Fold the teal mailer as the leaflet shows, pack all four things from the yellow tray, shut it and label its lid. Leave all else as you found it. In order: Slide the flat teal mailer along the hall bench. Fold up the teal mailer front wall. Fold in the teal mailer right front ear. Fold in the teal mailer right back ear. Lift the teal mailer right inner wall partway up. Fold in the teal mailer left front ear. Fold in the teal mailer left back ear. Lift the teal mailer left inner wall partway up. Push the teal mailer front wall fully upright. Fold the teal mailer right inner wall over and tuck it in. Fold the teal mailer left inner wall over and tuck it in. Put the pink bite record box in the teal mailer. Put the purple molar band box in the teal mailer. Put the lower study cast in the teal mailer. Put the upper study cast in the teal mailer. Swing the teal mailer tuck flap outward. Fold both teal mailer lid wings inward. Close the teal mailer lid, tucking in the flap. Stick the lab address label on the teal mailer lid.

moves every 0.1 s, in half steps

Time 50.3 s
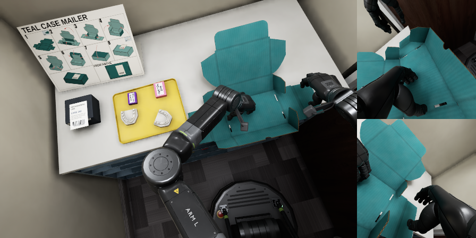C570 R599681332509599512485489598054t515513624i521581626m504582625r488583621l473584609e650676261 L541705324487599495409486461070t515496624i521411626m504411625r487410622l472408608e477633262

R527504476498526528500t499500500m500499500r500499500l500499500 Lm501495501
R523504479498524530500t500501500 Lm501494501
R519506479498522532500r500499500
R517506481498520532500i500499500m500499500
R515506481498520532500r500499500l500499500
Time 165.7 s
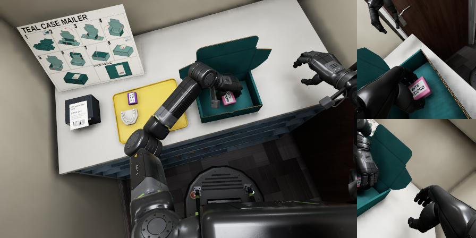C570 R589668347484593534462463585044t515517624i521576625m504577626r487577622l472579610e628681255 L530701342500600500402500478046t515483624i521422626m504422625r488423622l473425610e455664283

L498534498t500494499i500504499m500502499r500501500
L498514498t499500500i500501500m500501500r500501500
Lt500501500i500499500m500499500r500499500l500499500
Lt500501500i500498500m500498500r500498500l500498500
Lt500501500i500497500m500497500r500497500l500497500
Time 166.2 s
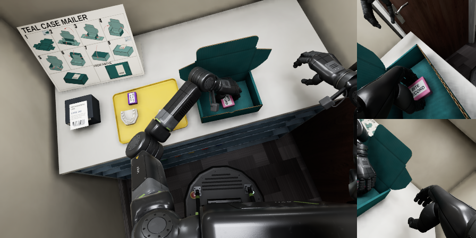C570 R589668347484593534462463585044t515517624i521576625m504577626r487577622l472579610e628681255 L530706342500600500402500478050t515485625i521420626m504421625r488422622l473423610e455666282

Lt500502500i500497500m500497500r500497500l500496500
Lt500503500r500497500l500496500
Lm500499500l500495500
Li500501500
Li500501500
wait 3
L500468498
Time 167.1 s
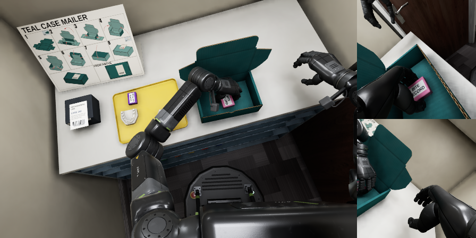C570 R589668347484593534462463585044t515517624i521576625m504577626r487577622l472579610e628681255 L530706342500600500402500478054t514488625i521419626m504418625r488418622l473416610e455666282

L500436498
L498406500
L492400498i500499500r500499500l500499500
L467414490
L437438484t500501500m500499500r500499500l500499500
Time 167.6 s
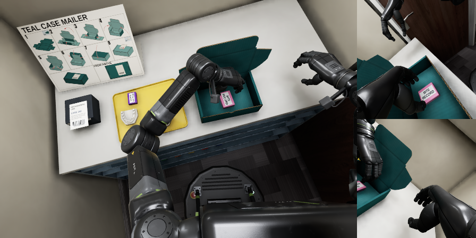C570 R589668347484593534462463585044t515517624i521576625m504577626r487577622l472579610e628681255 L528686342500600500402500478055t514488625i521418626m504418625r487418622l473416610e452660286

L408466478500502500500
L396482474i500499500m500499500r500499500l500499500
L392492473498504500500
L390494475t501501500m500499500r500499500
L390496475e427480448
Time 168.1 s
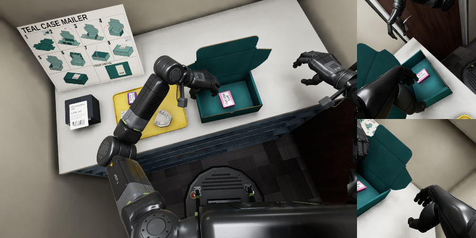C570 R589668347484593534462463585044t515517624i521576625m504577626r487577622l472579610e628681255 L503681336500600500402500480057t515489625i521417626m504417625r487417622l473414610e434657276

L390496477500502500500
L391498483
L391500491500502500500
L392502501
L392502511498502500500
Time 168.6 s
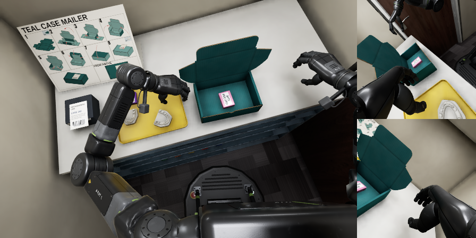C570 R589668347484593534462463585044t515517624i521576625m504577626r487577622l472579610e628681255 L475681333500600500402501481057t515489625i521417626m504417625r487416622l473414610e419651264

L391504519498504502500
L391506525
L394508529
L398510528500502500500
L400518532
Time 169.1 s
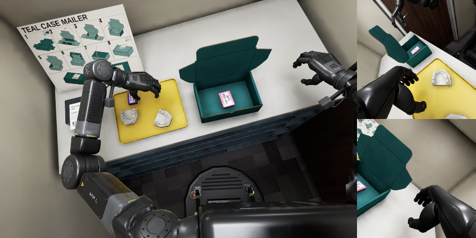C570 R589668347484593534462463585044t515517624i521576625m504577626r487577622l472579610e628681255 L448684339500600500401500484057t515489625i521417626m504417625r487416622l473414610e417647264

L404530534
L412542537500502502500
L420546539
L450532527
L481512511
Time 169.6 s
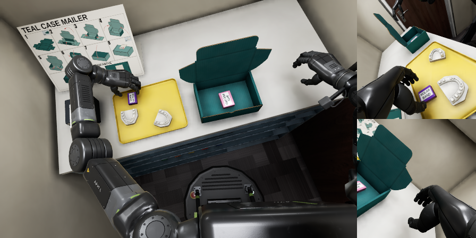C570 R589668347485593534462463585044t515517624i521576625m504577626r487577622l472579610e628681255 L427693348501600499401501485057t515489625i521417626m504417625r487416622l473414610e423643276

hold
hold
hold
L502528492
L503558488500498500500
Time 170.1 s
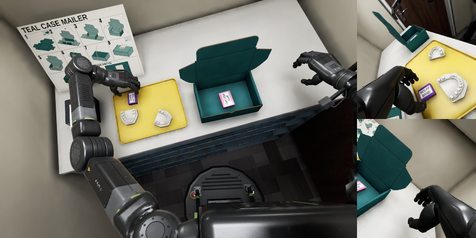C570 R589668347484593534462463585044t515517624i521576625m504577626r487577622l472579610e628681255 L427695348500600500401500485057t515489625i521417626m504417625r487416622l473414610e423643276

L503568490
L504552496
L504528498
hold
hold
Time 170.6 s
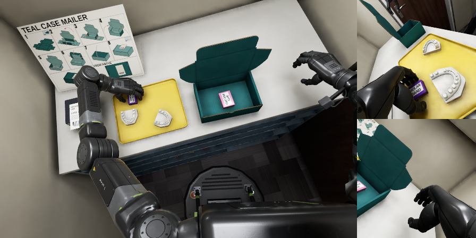C570 R589668347484593534462463585044t515517624i521576625m504577626r487577622l472579610e628681255 L427706347500600499401500484057t515489625i521417626m504417625r487416622l473414610e426647276

L500498498t500494500i500505500m500506500r500506500l500504500
Lt500489500i500511500m500511500r500511500l500510500
Lt500488500i500512500m500512500r500512500l500510500
Lt500498500i499501500m500501500r500505500
Lt500493499i499503499m500502500r500504500l500505500
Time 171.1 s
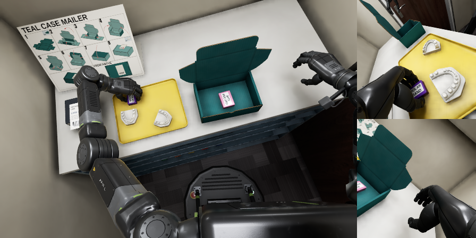C570 R589668347484593534462463585044t515517624i521576625m504577626r487577622l472579610e628681255 L427706347500600500401500484040t515481625i521426626m504426625r487428622l473425610e425647276

Lt500488497i500505498m500503499r500504500l500505500
Lt500487497i500507498
Lt500488498i500507499m500504499r500503499l500503500
Lr500503499
hold
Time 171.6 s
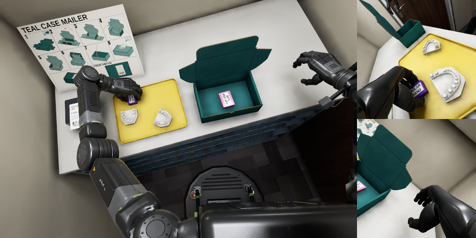C570 R589668347484593534462463585044t515517624i521576625m504577626r487577622l472579610e628681255 L427706347500600500401500484036t516478624i521427625m504428625r487429622l473430610e425647276

hold
L502466498
L504432498
L516408493e468478472
L537408484500498500500
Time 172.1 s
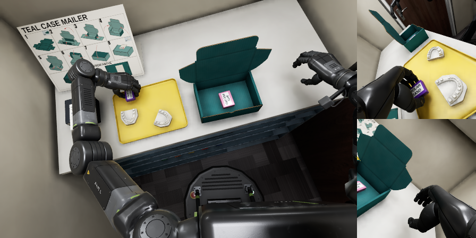C570 R589668347485593534462463585044t515517624i521576625m504577626r487577622l472579610e628681255 L429693347500600500401500484036t516478624i521427625m504428625r487429622l473431610e422645273

L564426472500498500500
L588448465
L602466464
L606476467500498498500
L610484469
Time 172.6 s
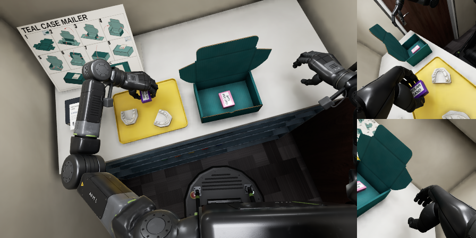C570 R589668347484593534462463585044t515517624i521576625m504577626r487577622l472579610e628681255 L451683338500600500402500482036t516478624i521427625m504428625r487429622l473431610e417647264

L612486469
L610490471500498500500
L611492477e515514509
L613494485
L612492495500498498500
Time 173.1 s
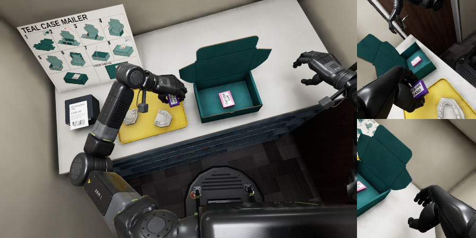C570 R589668347485593534462463585044t515517624i521576625m504577626r487577622l472579610e628681255 L479681333499600500402499481036t516478624i521427625m504428625r487429622l473431610e420651265

L613496505
L611498513
L611502519500498500500
L612504521
L610506521502498500500
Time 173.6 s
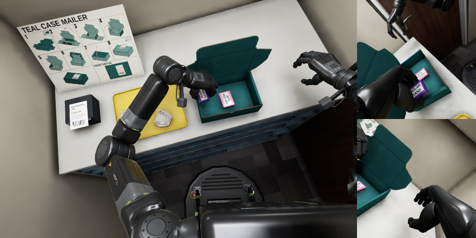C570 R589668347484593534462463585044t515517624i521576625m504577626r487577622l472579610e628681255 L505682336500600499402499480036t516478624i521427625m504428625r487429622l473431610e435656278

L610508523
L608510523502498500500
L600510522
L565508512
L524502505
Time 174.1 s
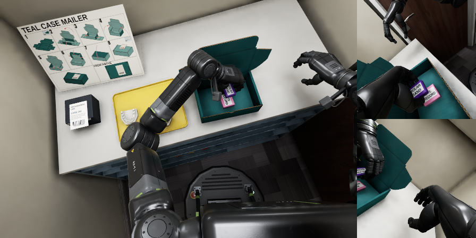C570 R589668347484593534462463585044t515517624i521576625m504577626r487577622l472579610e628681255 L530685342499600500402499478036t516478624i521427625m504428625r487429622l473431610e453658288

hold
Lt499488497r501502499
L496498496500500498500
hold
hold
hold
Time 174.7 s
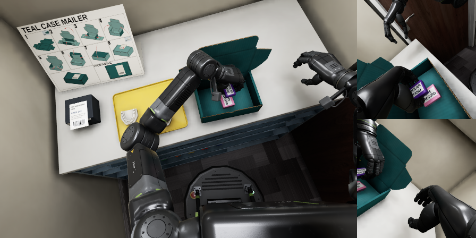C570 R589668347484593534462463585044t515517624i521576625m504577626r487577622l472579610e628681255 L530685342500600500402500478036t515478624i521428625m504428625r488429621l473431610e453658288

hold
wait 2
L498524498
L498552498
L498566496
L498558498
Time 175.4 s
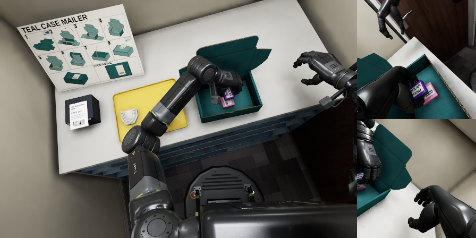C570 R589668347484593534462463585044t515517624i521576625m504577626r487577622l472579610e628681255 L530693342500600500402500478036t515478624i521428625m504428625r488429621l473431610e453661285

L498546498
L498536498t499491498i500505499m500502499r500501500
L500518498t500497500i500502500m500501500
Lt500501500i500499500m500499500r500499500l500499500
Lt500501500i500498500m500499500r500499500l500498500
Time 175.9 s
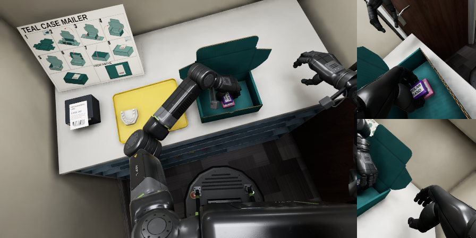C570 R589668347484593534462463585044t515517624i521576625m504577626r487577622l472579610e628681255 L530701342500600500402500478038t515480624i521427625m504427625r488429622l473431610e454664283

Lt500501500i500498500m500498500r500498500l500497500
Lt500502500i500497500m500497500r500497500l500497500
Lt500504500i500496500m500496500r500496500l500496500
Li500497500r500495500l500494500
Lm500498500l500492500
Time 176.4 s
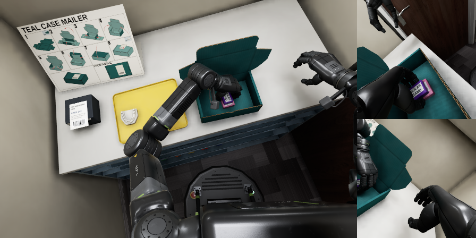C570 R589668347484593534462463585044t515517624i521576625m504577626r487577622l472579610e628681255 L530701342500600500402500478046t515483624i521422625m504423625r488424622l473425610e454664283

hold
Lr500499500
hold
hold
L498466498
L498434498500498500500t500501500i500499500m500499500r500499500
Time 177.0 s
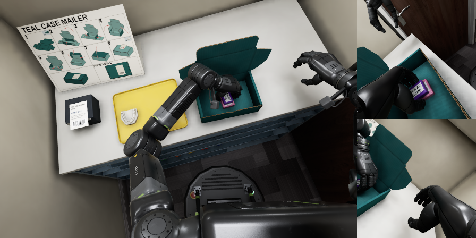C570 R589668347484593534462463585044t515517624i521576625m504577626r487577622l472579610e628681255 L530700342500600500402500478047t515484624i521422625m504422625r488422622l473419610e454664284

L496412498500494500500
L494416496500490500500t500502500i500498500m500498500r500498500l500498500
L486440495500478500500
L480470493500468500500t500503500i500498500m500497500r500498500l500498500
L473490492500462500500i500498500r500498500l500498500
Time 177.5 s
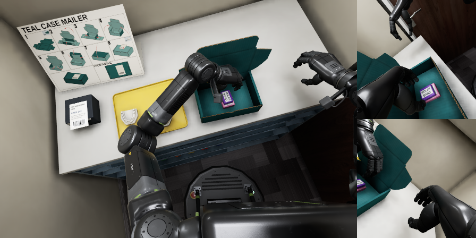C570 R589668347484593534462463585044t515517624i521576625m504577626r487577622l472579610e628681255 L527683341500600500407500464052t515486624i521420625m504420625r488419621l473417610e450659285

L473494492500460500500t500502500i500498500r500498500
L474496494500458500500t500502500i500497500m500498500r500497500l500498500
L473496492500458500500t500502500
L471496492500460500500t500503500i500497500m500497500r500497500l500498500
L471496492500460500500
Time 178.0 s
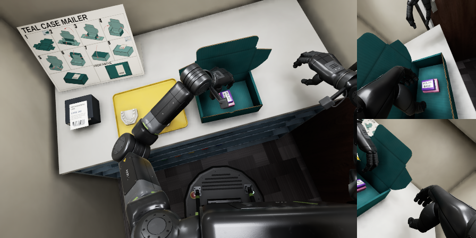C570 R589668347484593534462463585044t515517624i521576625m504577626r487577622l472579610e628681255 L521682340500600500425500434058t515490624i521416625m503417625r488416621l473414610e445662280

L471496492500460500500t500503500i500497500m501497500r500497500l500497500
L469496492500458500500i500498500r500498500
L469494492500460500500t500503500i500497500m500497500r500497500l500498499
L469496492500460500500
L467496490500460500500t500503500i500497500m500497500r500497500l499496499
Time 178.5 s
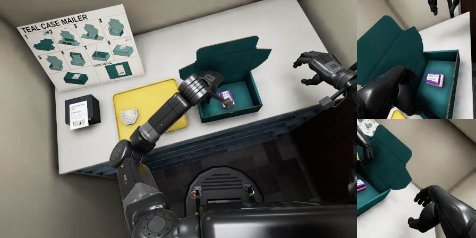C570 R589668347484593534462463585044t515517624i521576625m504577626r487577622l472579610e628681255 L513682338500600500453500412066t515493624i521412625m504413625r487412622l473413610e443665275

L465498490500460502500
L463498490500460502500t500504500i500497500m500497500r500497500l499494498
L463496492500460500500t500502500l500497499
L459496490500460500500t500504500i500497500m500497500r500497500l500497499
L455498489498460500500t500502500
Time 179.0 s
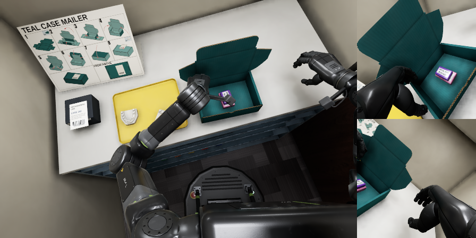C570 R589668347484593534462463585044t515517624i521576625m504577626r487577622l472579610e628681255 L504681336500600500487500401074t515497624i521409625m504409625r487408622l472407608e442668272

L449498487500460500500t500503500i500497500m500497500r500497500l500497499
L439498486500460500500t500502500
L421498483500468502500t500502500i500498500m500497500r500498500e460494470
L403500482498478502500e439484456
L393504481t500501500m500499500e424476437
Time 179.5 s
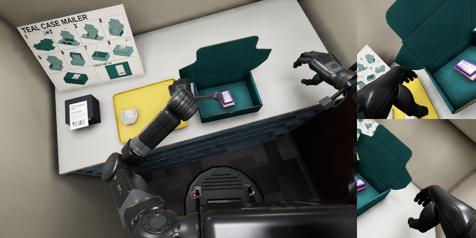C570 R589668347484593534462463585044t515517624i521576625m504577626r487577622l472579610e628681255 L487681333500600500516500401081t515501624i521405625m504405625r487405622l472404607e434667265

L387510481500496500500e419470423
L385516483
L385520485
L387522487
L389524489500502500500
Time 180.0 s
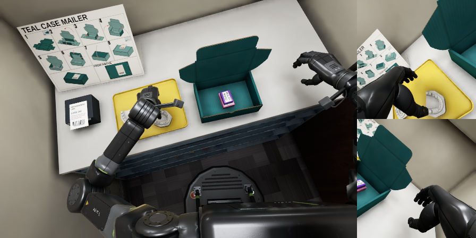C570 R589668347484593534462463585044t515517624i521576625m504577626r487577622l472579610e628681255 L458686329500600500518500402082t515502624i521405625m504405625r487405622l472404607e415658244

L389524491
L387526491
L389528491
L397526490
L432514494
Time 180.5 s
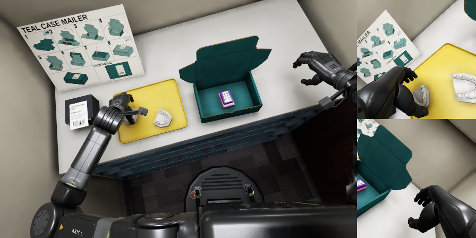C570 R589668347484593534462463585044t515517624i521576625m504577626r487577622l472579610e628681255 L432692327500600500517500402082t515502624i521405625m504405625r487405622l472404607e405643229

L474504498
hold
hold
hold
hold
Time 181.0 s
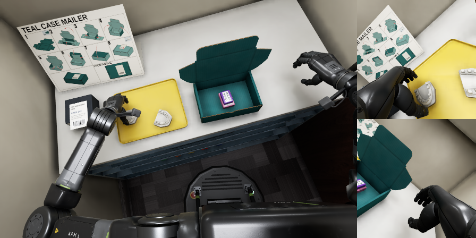C570 R589668347484593534462463585044t515517624i521576625m504577626r487577622l472579610e628681255 L426693327500600500517500402082t515502624i521405625m504405625r487405622l472404607e404641228

hold
L504500502
L506500502
hold
hold
hold
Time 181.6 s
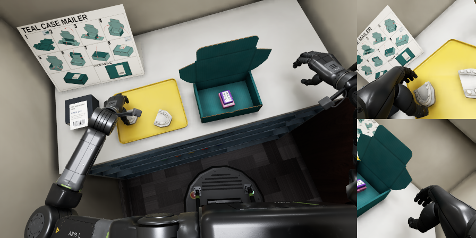C570 R589668347484593534462463585044t515517624i521576625m504577626r487577622l472579610e628681255 L427694327500600500517500402082t515502624i521405625m504405625r487405622l472404607e404641229

L502528500500498500500
L504558498500496500500
L504568496500496500500
L502552498
L502530500
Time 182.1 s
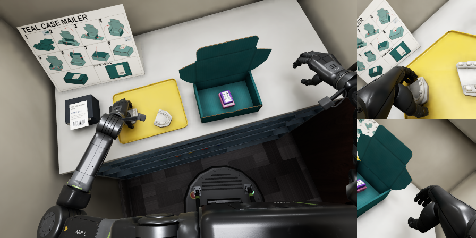C570 R589668347485593534462463585044t515517624i521576625m504577626r487577622l472579610e628681255 L427705326500600500520500402082t515502624i521405625m504405625r487405622l472404607e407648228

L502510500
hold
Lt500497500i500503500m500503500r500503500l500502501
Lt500491500i500508500m500509500r500508500l500507503
Lt500487500i500512500m500513500r500512500l500511502
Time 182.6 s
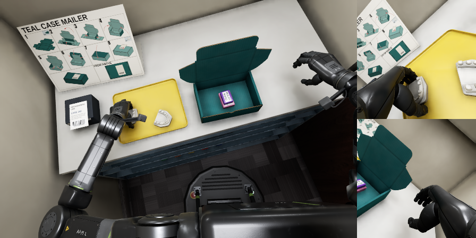C570 R589668347484593534462463585044t515517624i521576625m504577626r487577622l472579610e628681255 L427706326500600500520500402071t515496624i521411625m504410625r487410622l473409609e408649228

Lt500496500i500501500m500504500r500506500l500507502
Lt500494500i500502500m500501500r500505500l500504500
Lt501490500i500505500m500501500r500501500
Lt501486500i500508500m500503500r500502500
hold
Lt500486499i500508500m500504500l500502500
hold
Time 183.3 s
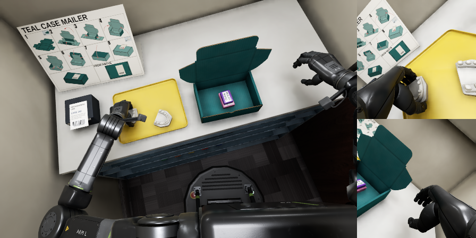C570 R589668347484593534462463585044t515517624i521576625m504577626r487577622l472579610e628681255 L427706326500600500520500402062t516491625i521414625m504414625r487414622l473417609e408649228

hold
L502466500
L506432502
L524408505
L550414505
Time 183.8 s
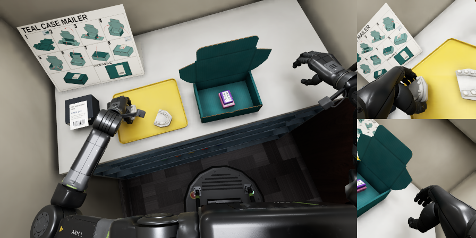C570 R589668347485593534462463585044t515517624i521576625m504577626r487577622l472579610e628681255 L429696327500600500520500402062t516491625i521414626m504414625r487414622l473418609e405645229

L583430507
L605454510
L615470513
L619474513
L617478513
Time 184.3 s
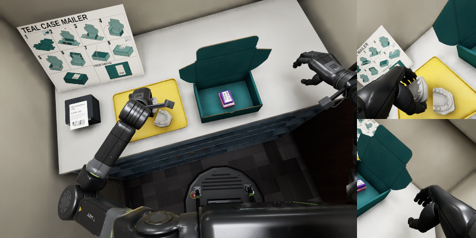C570 R589668347485593534462463585044t515517624i521576625m504577626r487577622l472579610e628681255 L457684329500600500520500402062t516491625i521414626m504414625r487414622l473418609e413655242

L619482513
L617486515500502500500
L617488515
L617490517
L617494519e587522577
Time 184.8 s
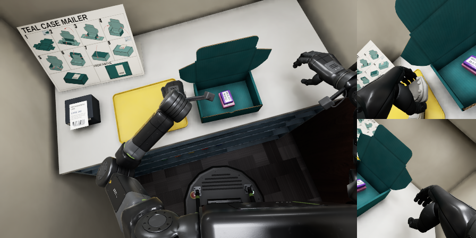C570 R589668347485593534462463585044t515517624i521576625m504577626r487577622l472579610e628681255 L486681333500600500519500402062t516491625i521414626m504414625r487414622l473418609e432667263

L616500523
L612506525t499487499r501503500
L612514529
L604518530500502500500
L565512518
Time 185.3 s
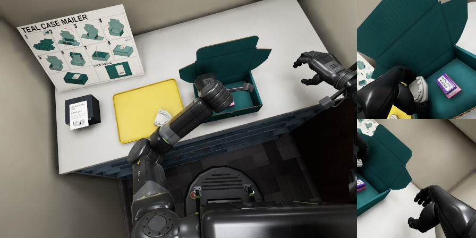C570 R589668347484593534462463585044t515517624i521576625m504577626r487577622l472579610e628681255 L514685340499600500518500402062t515491624i522415626m504414625r488414622l473418609e456670278

L524502507
hold
hold
hold
hold
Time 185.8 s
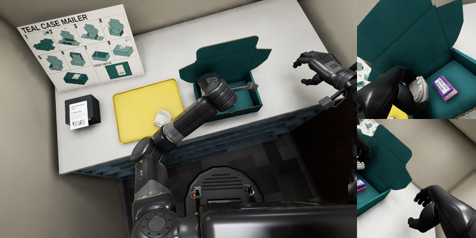C570 R589668347484593534462463585044t515517624i521576625m504577626r487577622l472579610e628681255 L515685340500600500518500402062t515491624i522415626m504414625r488414622l473418609e459670279

hold
L496498496
hold
hold
hold
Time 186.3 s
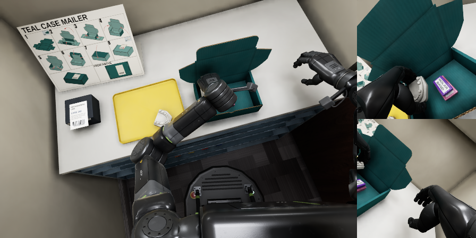C570 R589668347484593534462463585044t515517624i521576625m504577626r487577622l472579610e628681255 L515685340500600500518500402062t515491624i522415626m504414625r488414622l473418609e458671278

L500526498
L502554498e493514480
L502572496500498500500e490518475
L500568496
L500560498
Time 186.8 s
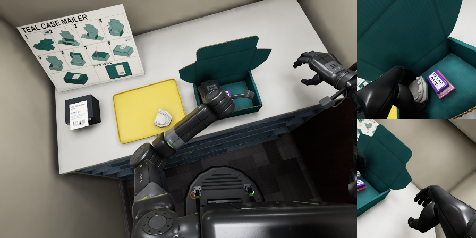C570 R589668347484593534462463585044t515517624i521576625m504577626r487577622l472579610e628681255 L515699340500600500519500402062t515491624i522415626m504414625r488414622l473418609e457674274

L500550498
L506536500
L510526501t500490500i499506500m500503500r500502500
L510510501t500497500i500502500m500501500r500501500
Lt500501500i500499500m500499500r500499500
